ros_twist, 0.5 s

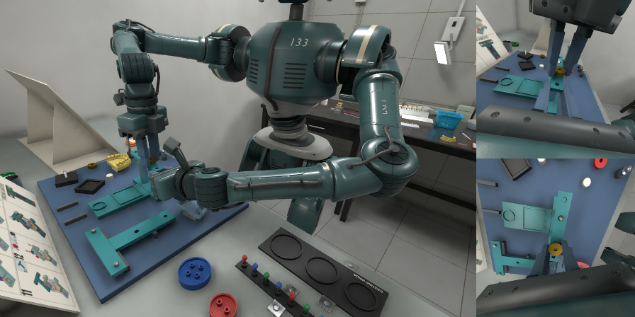R 461 -139 971, 0 0 -100, -97 -26 0, 24. L 465 -104 945, -13 -96 -27, -99 13 0, 22. Base. Camera 759 342 1249, -72 -52 -46, -60 80 3

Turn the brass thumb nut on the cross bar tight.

right_twist: {linear: {x: -0.001, y: 0.000, z: 0.000}, angular: {x: 0.00, y: 0.00, z: -2.09}}
right_gripper: {position: 0.000}
left_twist: {linear: {x: 0.000, y: 0.000, z: 0.000}, angular: {x: 0.00, y: 0.00, z: 0.00}}
left_gripper: {position: 0.000}
cmd_vel: {linear: {x: 0.000, y: 0.000}, angular: {z: 0.000}}
